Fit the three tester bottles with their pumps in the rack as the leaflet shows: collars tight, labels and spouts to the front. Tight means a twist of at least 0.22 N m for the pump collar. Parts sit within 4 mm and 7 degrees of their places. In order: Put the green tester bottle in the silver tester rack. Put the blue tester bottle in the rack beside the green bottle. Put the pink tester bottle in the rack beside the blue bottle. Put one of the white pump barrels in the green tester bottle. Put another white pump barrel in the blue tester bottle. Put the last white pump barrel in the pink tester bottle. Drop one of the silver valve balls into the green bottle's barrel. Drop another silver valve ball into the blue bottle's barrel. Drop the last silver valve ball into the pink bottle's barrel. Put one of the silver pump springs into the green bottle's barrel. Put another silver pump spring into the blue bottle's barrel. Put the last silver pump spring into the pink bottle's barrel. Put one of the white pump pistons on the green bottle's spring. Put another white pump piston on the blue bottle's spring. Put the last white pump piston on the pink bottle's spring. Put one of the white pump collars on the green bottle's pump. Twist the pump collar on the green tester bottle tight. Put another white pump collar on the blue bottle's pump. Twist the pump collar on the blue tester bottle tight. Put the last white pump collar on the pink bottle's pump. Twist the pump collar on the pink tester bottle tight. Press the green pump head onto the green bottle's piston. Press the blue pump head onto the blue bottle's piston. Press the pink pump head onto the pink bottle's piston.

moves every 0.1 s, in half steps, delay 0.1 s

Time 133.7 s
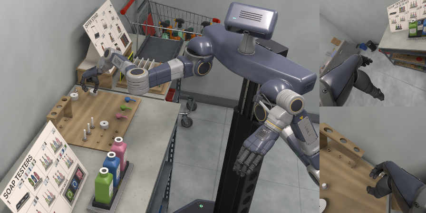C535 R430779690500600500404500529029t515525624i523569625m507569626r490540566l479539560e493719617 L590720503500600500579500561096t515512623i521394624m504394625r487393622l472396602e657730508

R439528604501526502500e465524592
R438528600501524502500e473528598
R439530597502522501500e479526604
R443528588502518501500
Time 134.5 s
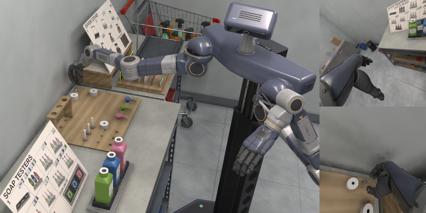C535 R407793729501600500417501556029t515525624i523569625m507569626r490540566l479539560e484729661 L589720504500600500579500561096t515512623i521394624m504394625r487393622l472396602e657730508

R493522506
R500514500501500502500
hold
hold
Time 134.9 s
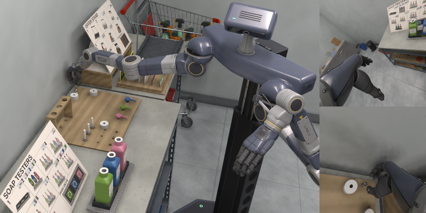C535 R405797730501600500418500557029t515525624i523569625m507569626r490540566l479539560e486732668 L589720503500600500579500561096t515512623i521394624m504394625r487393622l472396602e657730507

hold
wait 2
R501496498
hold
hold
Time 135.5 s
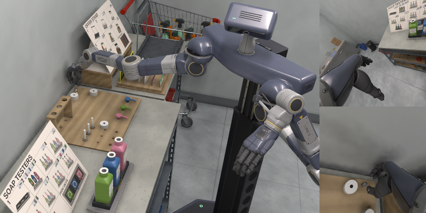C535 R405797730500600500418500557029t515525624i523569625m507569626r490540566l479539560e486732667 L589720504500600500579500561096t515512623i521394624m504394625r487393622l472396602e657730507

hold
R506522498t500505500i500496500m500494499
R506544498
R504544499499500502500t500505500i500496500m500494500
R502532501t500505500i500496500m500495500
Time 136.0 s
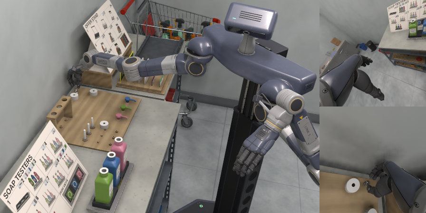C535 R405801729500600500418500557022t515528625i523566625m507565625r490540566l479539560e486734668 L590720503500600500579500561096t515512623i521394624m504394625r487393622l472396602e657730507

R502518501t500504500i500496500m500495500
R504504499500500500500t500505500i500496500m500495500
Rt500505500i500496500m500495500
Rt500500499i500495500m500499500
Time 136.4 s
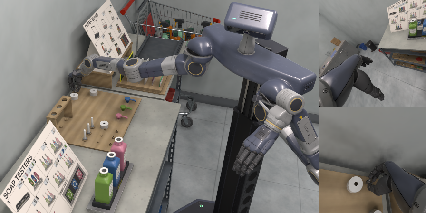C535 R405806730500600500418500557012t515533625i523561625m507559625r490540566l479539560e487737670 L589720504500600500579500561096t515512623i521394624m504394625r487393622l472396602e657730507

Rt501504499i500499500m499498499r500500499l500500499
R502498501t501509497i499498499m499497498r500500497l500500497
Rt501508498i499499499m500498499l501500497
Ri499497499r500500497
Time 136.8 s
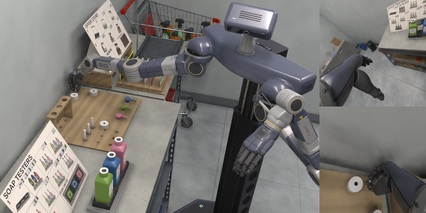C535 R405806729500600500418500557010t515534624i524561626m506557625r490540565l478539559e487737670 L589720503500600500579500561096t515512623i521394624m504394625r487393622l472396602e657730507

Rt500505499r500500497l501500498
Ri500496499m500498499l500500498
R502494499r500501498
R503474497
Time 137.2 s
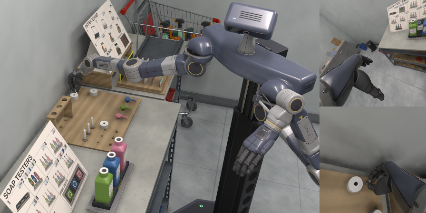C535 R405806730500600500418500557009t515535624i524561626m507557625r490540561l479540556e487737670 L589720503500600500579500561096t515512623i521394624m504394625r487393622l472396602e657730507

R507450489500498500500r499501498l500501499e485470463
R518442463500494500500e484464423
R535442435500490500500l500501499e485462394
R545444412500486500500t500506498i499496498m500497499
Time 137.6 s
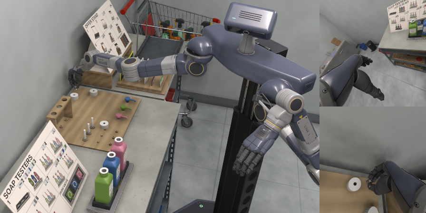C535 R407798726499600500417500555009t515535624i524561626m506557625r490541559l478540554e485732661 L589720504500600500579500561096t515512623i521394624m504394625r487393622l472396602e657730507

R552448399499482498500t501507498i499495498r500501499l500500499
R555452396499480498500e520470386
R555454396500478500500i499496499r500501499l501500499e529470393
R554458394500476500500r500500499e536470402
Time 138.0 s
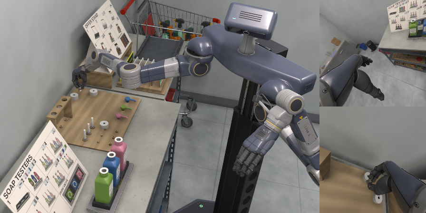C535 R417786705499600500411499545009t515535624i524560625m507557625r490542559l478541553e486724634 L589720503500600500579500561096t515512623i521394624m504394625r487393622l472396602e657730507

R554460394499474498500e542470408
R552462395499474498500e549472412
R552462395500472500500e553472420
R552462395500470500500e559472424
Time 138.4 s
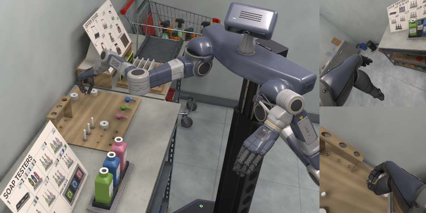C535 R429777681498600500404498527009t515535624i524561625m507557625r490542558l479541553e496718613 L590720503500600500579500561096t515512623i521394624m504394625r487393622l472396602e657730508

R554464394499472498500e568478428
R554464392499472498500e573476435
R554466392498470499500e576482440
R552466393498470501500e584480444
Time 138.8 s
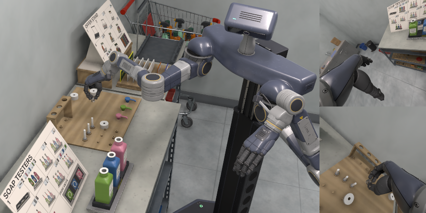C535 R441770657498600500400498506009t515535624i524561625m507557625r490542558l479541553e511712596 L590720503500600500579500561096t515512623i521394624m504394625r487393622l472396602e657730507

R552470393500470500500e586478454
R552470393499472498500e592480458
R554470394498474499500e594484466
R554472394498474501500e598488473
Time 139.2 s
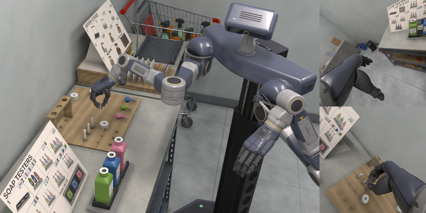C535 R453763633498600500401498483009t515535624i524561625m507557625r490542558l479541553e531708585 L590720503500600500579500561096t515512623i521394624m504394625r487393622l472396602e657730507

R552476395500476500500e601488481
R552478393500478500500e601490489
R552480395498480501500e597496496
R550486402498482499500e588500501
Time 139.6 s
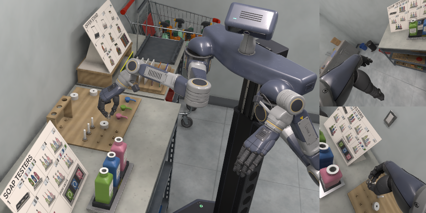C535 R465757608497600499406497465009t515535624i524561625m507557625r490542558l479541553e554705581 L590720503500600500579500561096t515512623i521394624m504394625r487393622l472396602e657730507

R544492410499486498500e574504505
R537500427500490500500e561510507
R528510446500492500500e543512506
R516520470
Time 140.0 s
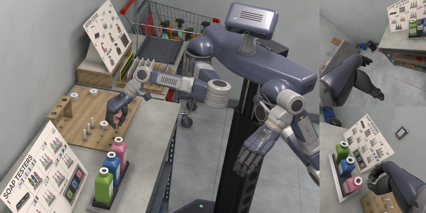C535 R475755588498600499411497455009t515535624i524561625m507557625r490542558l479541553e571706582 L590720503500600500579500561096t515512623i521394624m504394625r487393622l472396602e657730507

R505522490
R500516500
R501504504498500501500
hold
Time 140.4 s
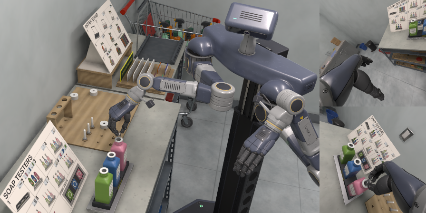C535 R477760583498600499411498454009t515535624i524561625m507557625r490542558l479541553e574709582 L590720503500600500579500561096t515512623i521394624m504394625r487393622l472396602e657730507

R501498504
hold
hold
R497500505
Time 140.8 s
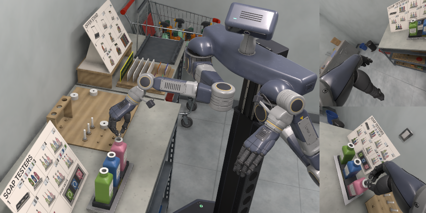C535 R477759583498600498411497454009t515535624i524561625m507557625r490542558l479541553e575709582 L590720503500600500579500561096t515512623i521394624m504394625r487393622l472396602e657730507

R498502507
hold
hold
Rt500507498i499495498m500499500l500501499
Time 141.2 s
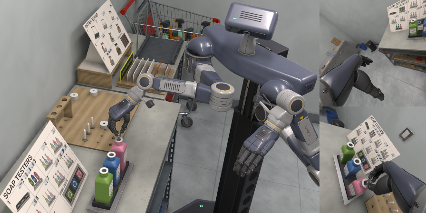C535 R477760584498600498411497454009t515535624i524561625m507557625r490542558l479541553e574709582 L590720503500600500579500561096t515512623i521394624m504394625r487393622l472396602e657730507

hold
hold
Rt501506498i499496499
Rt501505499l500499501
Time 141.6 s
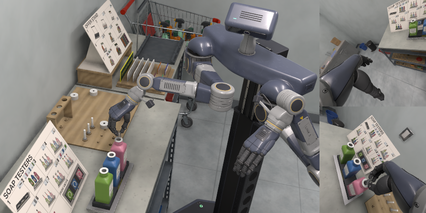C535 R477760584498600498411497454009t514535624i524560625m507557626r490542558l478542552e574709582 L590720503500600500579500561096t515512623i521394624m504394625r487393622l472396602e657730507

Rr500500501
Rl501499502
Rr500500501
hold
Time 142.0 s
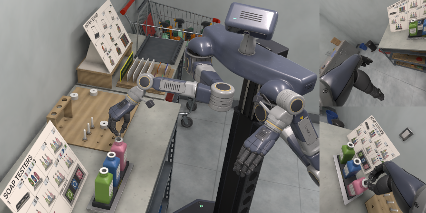C535 R477760584498600498411497454009t515535625i524560625m507557626r490542559l479540554e574709582 L590720503500600500579500561096t515512623i521394624m504394625r487393622l472396602e657730507

R499502502
R499510502
R499514502
R499514502
R501514502
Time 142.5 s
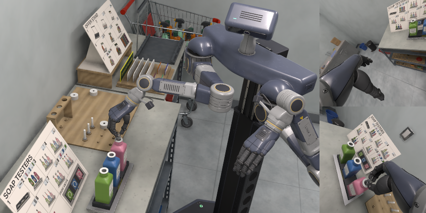C535 R476762584498600498411497454009t515535625i524560625m507557626r490542559l479540554e574711582 L590720503500600500579500561096t515512623i521394624m504394625r487393622l472396602e657730507

R501512504
R501508504
hold
hold
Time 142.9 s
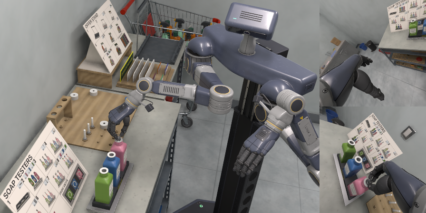C535 R476764584498600498411497454009t515535625i524560625m507557626r490542559l479540554e574712582 L590720503500600500579500561096t515512623i521394624m504394625r487393622l472396602e657730507

hold
R501502502500496500500t501503499i499498499
Rt500501500i500499500m500499500
R501500504500498500500t500499500i500501500m500502500
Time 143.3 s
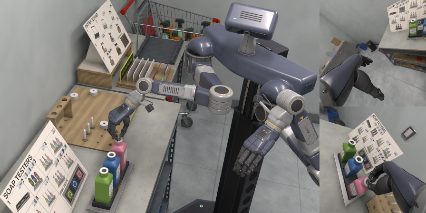C535 R476765584498600498412497452010t515534625i524561625m507557626r490542559l479540554e573713582 L590720503500600500579500561096t515512623i521394624m504394625r487393622l472396602e657730507

Rt500497500i500503500m500503500
Rt500496500i500504500m500505500
R499500502t500493500i500507500m500509500r500499501l500500501
Rt500493500i500506500m500509500r500498503l500499502
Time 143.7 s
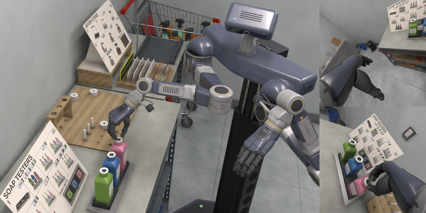C535 R476765584498600498412497452017t515531625i524564625m507561626r490542559l479540554e573713582 L590720503500600500579500561096t515512623i521394624m504394625r487393622l472396602e657730507

Ri500503500r500499505l500498503
hold
R501498504t500501500i500498500m500499500r500500503l500500502
R498482509r500500502l501500502e490482501
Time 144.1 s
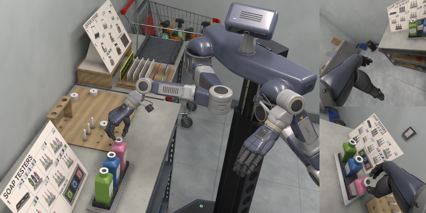C535 R476765584498600498412497452029t515525625i524569625m507569626r490541564l478538557e573713582 L590720503500600500579500561096t515512623i521394624m504394625r487393622l472396602e657730507

R493466519r500500502
R477470549499498498500m500499500l500500502
R461484578
R449500596500498500500e401488496
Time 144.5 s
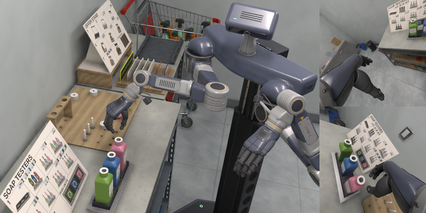C535 R473760591498600498413498451026t515526625i524567625m507567626r490540566l479539559e568709581 L590720503500600501579500561096t515512623i521394624m504394625r487393622l472396602e657730507

R445512604502498499500e387492504
R444522608502498499500e379504513
R446528608500496500500e374512525
R448534605500496500500e374514539
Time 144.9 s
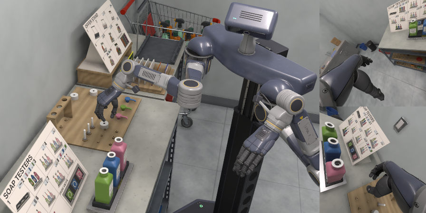C535 R460763613499600499414499450026t515526625i524567625m507567626r490540566l478539560e544708582 L590720503500600500579500561096t515512623i521394624m504394625r487393622l472396602e657730507

R448536605500496500500e379518550
R447540603e388528558
R448544601502498499500e398532565
R453550595502498499500e411530572
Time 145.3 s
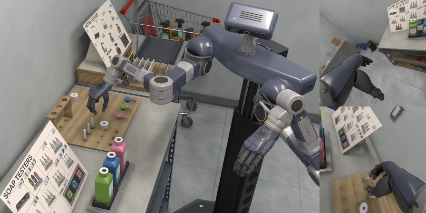C535 R448772636499600499415499447026t515526625i524567625m507567626r490540566l478539560e517712592 L590720503500600500579500561096t515512623i521394624m504394625r487393622l472396602e657730508

R457554588e428532567
R466552568500500500500e445530560
R477550550500498500500
R488542529
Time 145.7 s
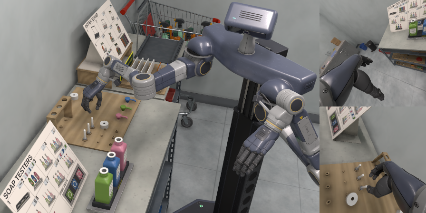C535 R440784653501600500416500446026t515526625i524567625m507567626r490540566l478539560e500718607 L590721503500600500579500561096t515512623i521394624m504394625r487393622l472396602e657730508

R497532509
R501520502
hold
hold
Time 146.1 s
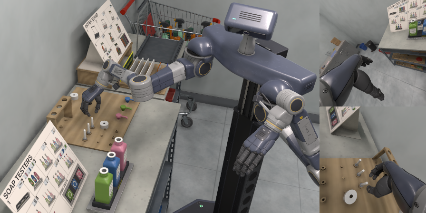C535 R438790655500600500416500445026t515526625i524567625m507567626r490540566l478539560e498723611 L590720503500600500579500561096t515512623i521394624m504394625r487393622l472396602e657730507

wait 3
R502500499
hold
hold
R503518503t500504500i500498500m500497500
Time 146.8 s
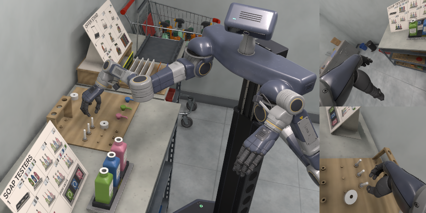C535 R438790655500600500416500446026t515526625i524567625m507567626r490540566l478539560e498723611 L590720503500600500579500561096t515512623i521394624m504394625r487393622l472396602e657730507

R505536503500502500500t500506500i500496500m500494500
R502542501t500506500i500496500e501518504
R501540502t500506499i500496500m500494499e500518506
R501534502t500506499i500495500m500494499e500518506
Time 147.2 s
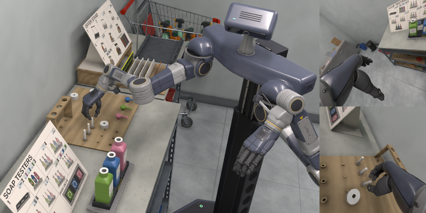C535 R439796655500600500416500446016t515531625i524564625m507562626r490540566l478539560e498727611 L590720503500600500579500561096t515512623i521394624m504394625r487393622l472396602e657730507

R502526501t500505500i500495500m500495500e501516504
R502514501i500495500m500496500e501508502
Rt500504500i500495500m500495500
Rt500505500i500495500m500495500
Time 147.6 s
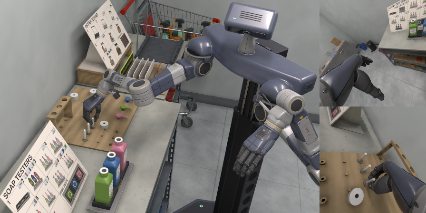C535 R439802655500600500416500446005t515537625i524558625m507556625r490540566l478539560e498730612 L590720503500600500579500561096t515512623i521394624m504394625r487393622l472396602e657730508

Rt500503499i499499500m499500500
Rt501507497i499498498m499499498r500500498l501501498
Rt501510496i499497498m499498498r500500497
Rt501508497i499496498m500497498r500500497l501501497
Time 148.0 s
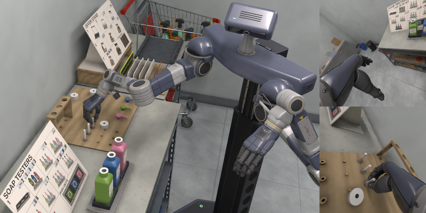C535 R439802655500600500416500446002t515538625i524557626m506554625r490541566l478539559e498730612 L590720503500600500579500561096t515512623i521394624m504394625r487393622l472396602e657730508

Rt501504499r500500497
Ri499495499m500499500r500500497l500500498
Rr500500497l500500498
R501492502t501505499r500500497l500500498
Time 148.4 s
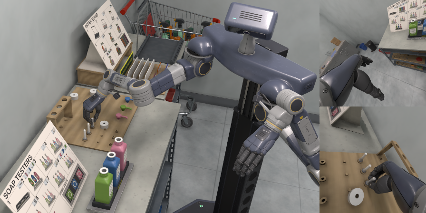C535 R439802655500600500416500446000t515540624i524557625m506553624r490541562l479540556e498730612 L590720503500600500579500561096t515512623i521394624m504394625r487393622l472396602e657730508

R501464498
R505434488500498500500r500501498l500501498e508464479
R511420461500496500500e520450463
R518416432500496500500
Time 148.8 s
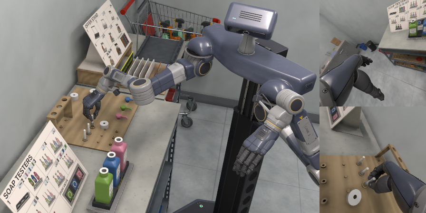C535 R439795654500600500416500446000t514540624i524557626m506553625r490541559l479540554e499726610 L589720503500600500579500561096t515512623i521394624m504394625r487393622l472396602e657730508

R523422410498496501500
R524432399498494501500t501506498i498495498m500498499r500501500e567458436
R526440396498492501500t502507498i498494498r500501499l500500499e573462443
R525446395498492501500l500501499e578464448
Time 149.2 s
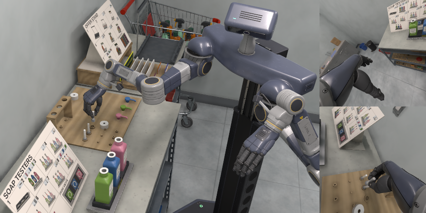C535 R443778635499600499418499443000t514540624i524557626m506553625r490541558l478541553e511715596 L590720503500600500579500561096t515512623i521394624m504394625r487393622l472396602e657730507

R527450392498492499500r499501498l500501499e582470453
R526454390498492499500e580474462
R527458388498490501500l500500499e580482468
R527460388498490501500e574486476
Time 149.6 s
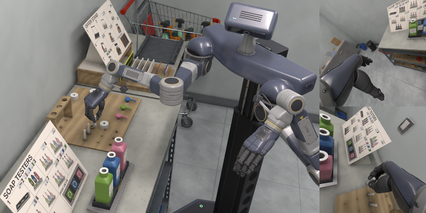C535 R449766610499600498422498438000t514540624i524557626m506553625r490543557l478542552e529708586 L590720503500600500579500561096t515512623i521394624m504394625r487393622l472396602e657730508

R527462388498492501500e572486481
R527466388498492501500e563488488
R527468388496492501500e556492492
R527470386496492501500e546498495
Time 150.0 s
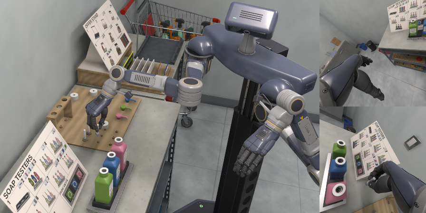C535 R455758584499600497426497433000t514540624i524557626m506553624r490543556l478542551e545705582 L590720503500600500579500561096t515512623i521394624m504394625r487393622l472396602e657730508

R527472386498492501500e541498496
R527478386498492501500e529500498
R527484392498494501500e520506498
R525492401498496501500e514512498
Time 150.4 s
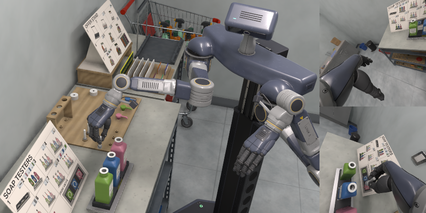C535 R462752558499600496430496428000t515540624i524557626m506553624r490543556l478542551e554705581 L590720503500600500579500561096t515512623i521394624m504394625r487393622l472396602e657730507

R520502419498496501500e506514498
R516512441e504512499
R509522466t501506498i499493497m500499500
R503526489
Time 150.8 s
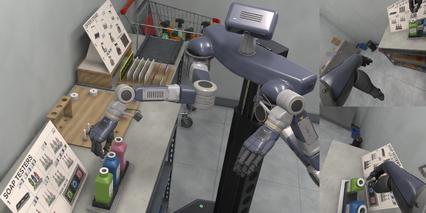C535 R466753539499600495432496426000t515540624i524557626m506553624r490543556l478542551e557707580 L590720503500600500579500561096t515512623i521394624m504394625r487393622l472396602e657730507

R501516502
Rt502508498i499496499m500498499
hold
hold
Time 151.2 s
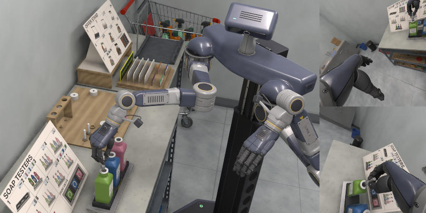C535 R466756537499600495432496426000t514540624i524556625m506553625r490543556l478542551e557709580 L590720503500600500579500561096t515512623i521394624m504394625r487393622l472396602e657730507

hold
hold
hold
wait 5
R502506508494500495500
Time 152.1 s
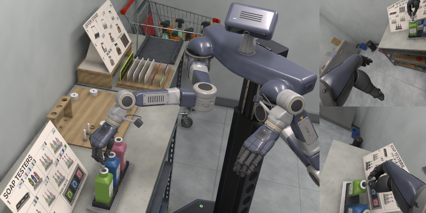C535 R466756537499600495432495426000t515541624i524557626m506552625r490543556l478542551e557709580 L590720503500600500579500561096t515512623i521394624m504394625r487393622l472396602e657730507

R503512510491500492500
R502514508493500492500
R501514504
R501516504
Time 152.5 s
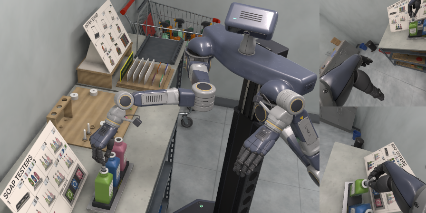C535 R467759538503600491432496427000t515541624i524557626m506552625r490543556l478542551e556709580 L590720503500600500579500561096t515512623i521394624m504394625r487393622l472396602e657730507

R501516504
R501514504
R501510502t501508497i498493498m500497499
R499506502
